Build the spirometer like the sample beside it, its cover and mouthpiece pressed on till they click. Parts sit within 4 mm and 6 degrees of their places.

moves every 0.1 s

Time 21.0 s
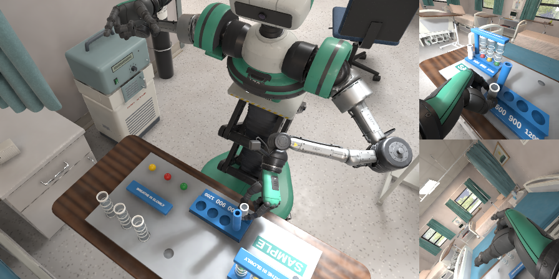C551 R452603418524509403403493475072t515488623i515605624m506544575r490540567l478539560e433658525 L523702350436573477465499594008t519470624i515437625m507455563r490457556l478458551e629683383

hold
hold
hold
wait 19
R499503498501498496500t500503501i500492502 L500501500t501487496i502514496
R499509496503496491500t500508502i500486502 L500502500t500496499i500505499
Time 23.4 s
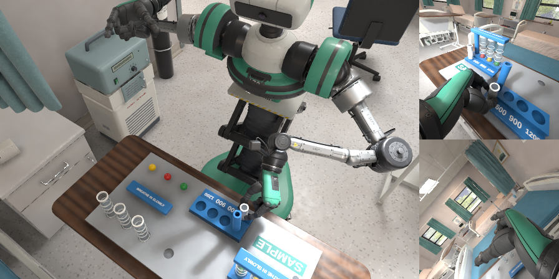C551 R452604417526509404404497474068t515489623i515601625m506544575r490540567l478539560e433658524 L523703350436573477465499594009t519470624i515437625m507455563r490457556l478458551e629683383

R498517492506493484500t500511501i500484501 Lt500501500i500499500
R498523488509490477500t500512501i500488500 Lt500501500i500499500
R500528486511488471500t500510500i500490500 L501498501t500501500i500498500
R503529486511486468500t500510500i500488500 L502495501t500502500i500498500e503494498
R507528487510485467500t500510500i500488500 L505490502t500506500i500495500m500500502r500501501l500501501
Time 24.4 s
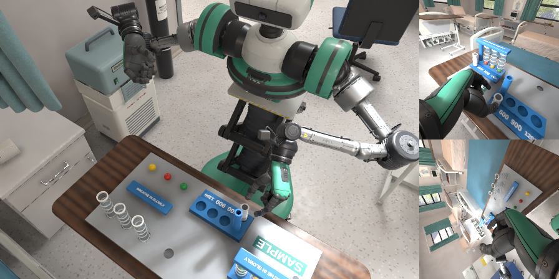C551 R460625407565480426474585454027t515516625i515571626m506544574r490540567l478539560e433676511 L528691350437574477465499594025t516481625i515426626m507456572r490460562l479460557e633676382

R512508492504487464500t500502500i500499500m500499500r500500499l501500500 L509470484502500496500t499509500i500491500m500500502l500501504
R509505492504488463500t500504500i499500500m500500501 L509469479501500495500m500501502r500499503l500500502
R507503492504490463500i498509502m500500501 L508472479501500495500l500500501
R504502491504491463500i499504500e516530484 L506476482501499495500r500500501
R501502491504492463500 L504482487501499497500
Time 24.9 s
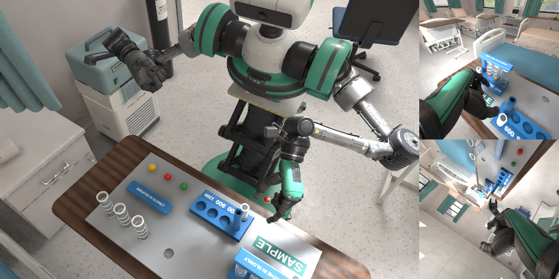C551 R464626403552444435540583461021t515521625i515571625m506544575r490540566l479539559e439690503 L532678341444580479464500593036t515489624i515418626m507457574r490460566l478461560e631671379

R498502491504492463500 L503489491501500498500
R495502490504493462500 L501495496
R492503489505494462500
R489505488506494461500
R487507488507494461500
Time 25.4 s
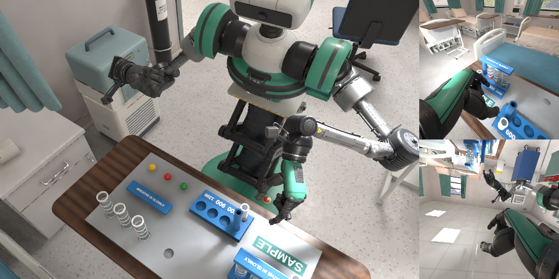C551 R458627397513427432588540474021t515521625i515572625m506544574r490540566l479539559e449703498 L533676339445581480465500594036t515489624i515418626m507457574r490460566l478461560e629671378

R485510487507495461500
R483512487508496461500 L501500500
R483515486508496461500
R483517486508495461500
R483520486509495462500
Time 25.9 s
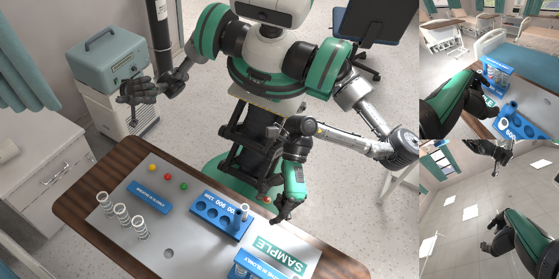C551 R448635389472444422596476483021t515521625i515572625m506544574r490540566l479539559e459712497 L533676339445581479465500594036t515489624i515418626m507457574r490460566l478461560e630671378

R484521486509496463500
R486523486509496463500
R488523486509495463500
R490524486510495464500
R491524487510495464500
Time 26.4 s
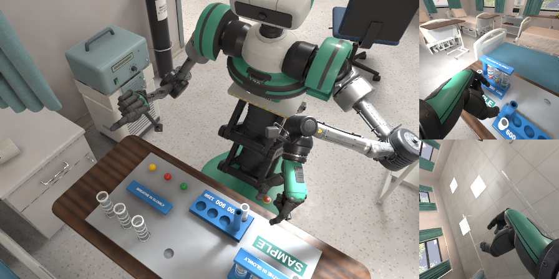C551 R441649382454484413563425480021t515521625i515572625m506544574r490540566l479539559e462714500 L533676339445581479465500594036t515489624i515418626m507457574r490460566l478461560e630671378

R492524488510496464500
R494523489509496464500
R496520490509496464500
R497516492509496463500
R497511495509497463500
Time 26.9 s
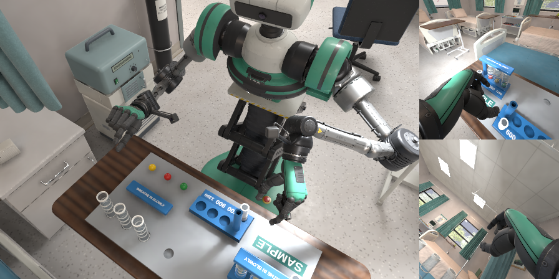C551 R439662377464527411507405469021t515521625i515572625m506544574r490540566l479539559e456710503 L533676339445581479465500594036t515489624i515418626m507457574r490460566l478461560e630671378

R496506498509499462500
R493499503509501463500
R491494509510502464500e481481496
R488493516511504465500e481480498
R487497521513504467500
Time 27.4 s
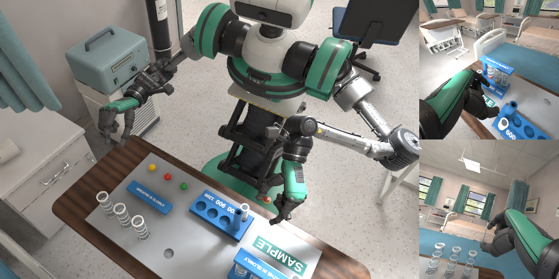C551 R435662381488558419448427455021t515521625i515572625m506544574r490540566l479539559e447701501 L533676339445581479465500594036t515489624i515418626m507457574r490460566l478461560e630670378

R490509524515502469500
R495521525517499471500
R503533523518496473500
R510541521518493475500
R516545519516491477500
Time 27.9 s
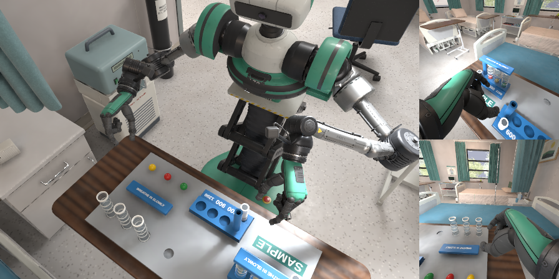C551 R437678394525576440426475437021t515521625i515572625m506544574r490540566l479539559e443696507 L533676339445581480465500594036t515489624i515418626m507457574r490460566l478461560e630671378

R518546517514491480500
R517546511511492485500
R515543506508494489500
R511535501
R507526498502499498500
